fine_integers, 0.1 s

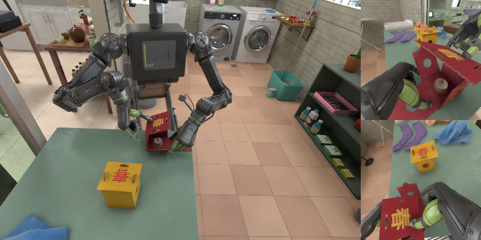R 455 -127 105, 13 73 -67, 72 -53 -45, 52, tips 15 1 125, 15 92 125, 6 43 74, -10 40 66, -21 39 60. L 479 -29 18, -19 -54 -82, -91 41 -6, 55, tips 16 1 124, 15 -94 125, 6 -44 74, -10 -40 66, -21 -39 60. Base. Camera 1010 -164 619, -73 24 -64, 26 96 6
45496,-12674,10465,-22021,-8695,-5579,5177,1504,100,12463,1468,9211,12511,608,4343,7420,-984,4024,6630,-2137,3912,5986,47851,-2927,1815,13926,-22131,5157,5461,1576,74,12439,1494,-9414,12511,636,-4359,7438,-972,-4036,6575,-2140,-3886,5959,0,0,0

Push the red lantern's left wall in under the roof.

45492,-12660,10453,-22028,-8704,-5582,5165,1429,152,12468,1472,9229,12510,607,4344,7430,-986,4026,6637,-2110,3913,5906,47695,-3013,1770,13646,-22375,5711,5392,1354,39,12438,1502,-9401,12514,637,-4361,7449,-974,-4044,6567,-2119,-3886,5965,5,-1,2
